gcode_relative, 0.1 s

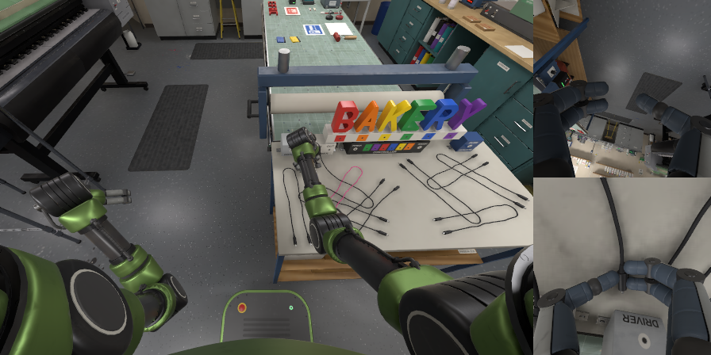R 683 -177 2, 5 3 -100, -44 90 0, 6, tips 0 -12 128, 12 11 130, -12 11 131. L 426 483 164, 48 -11 -87, -11 98 -19, 31, tips 0 25 130, 12 -24 131, -12 -24 131. Base. Head 0 55. Camera 107 1 750, 57 0 -82, 0 -100 0

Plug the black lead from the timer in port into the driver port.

T1 G91 G1 X-2.2 Y7.4 Z9.5 A1.1 B0.6 C-3.1 S0.0
T2 G91 G1 X0.0 Y0.0 Z0.0 A0.0 B0.0 C0.0 S31.6
